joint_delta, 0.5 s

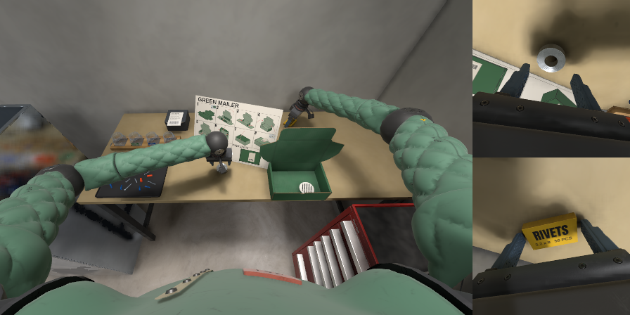R joints 69 34 -92 50 91 -58 -32, 1002 -374 17, 14 15 -98, -73 69 0, 94. L joints 50 35 -79 112 42 -85 72, 666 52 65, 24 -1 -97, 3 100 0, 70. Torso joints 890. Base. Head -2 52. Camera 143 -4 791, 61 -2 -79, -4 -100 0

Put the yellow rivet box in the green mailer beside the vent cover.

R501498498498498498501494 L500500500499500500499500 B500500500
